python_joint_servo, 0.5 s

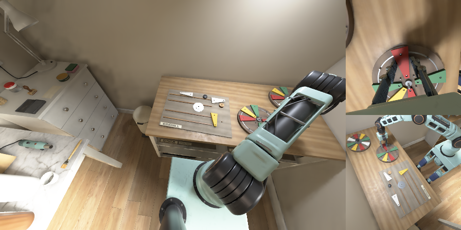R joints 41 68 -11 56 13 57 35, 481 -474 822, 0 1 -100, -100 -4 0, 48. Torso joints 385. Base. Camera -11 145 1507, 53 8 -84, 14 -99 0
arm.servo_j([0.721, 1.181, -0.197, 0.984, 0.224, 1.000, 0.607])
arm.gripper.move(0.048)
torso.move(0.385)
base.move(0.000, 0.000, 0.000)

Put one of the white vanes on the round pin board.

arm.servo_j([0.679, 1.089, -0.209, 1.061, 0.215, 1.021, 0.634])
arm.gripper.move(0.051)
